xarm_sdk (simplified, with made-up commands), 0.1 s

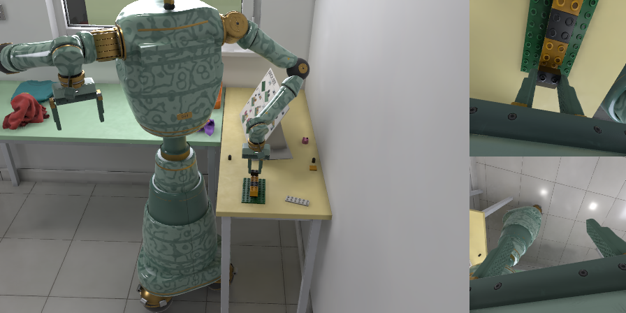R 361 -391 527, 1 0 -100, 0 -100 0, 110. L 226 269 70, -1 0 -100, -46 -89 0, 30. Base. Camera 1621 -495 1233, -74 36 -57, 42 91 2
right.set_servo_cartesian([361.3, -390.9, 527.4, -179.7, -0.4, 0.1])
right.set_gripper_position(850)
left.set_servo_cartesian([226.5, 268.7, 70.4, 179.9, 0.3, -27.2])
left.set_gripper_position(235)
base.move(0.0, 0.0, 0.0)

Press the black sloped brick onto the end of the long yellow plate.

right.set_servo_cartesian([361.2, -390.8, 527.4, -179.7, -0.4, 0.1])
left.set_servo_cartesian([226.3, 269.0, 61.2, 179.9, 0.3, -28.3])
left.set_gripper_position(0)
base.move(-0.1, 0.1, 0.0)
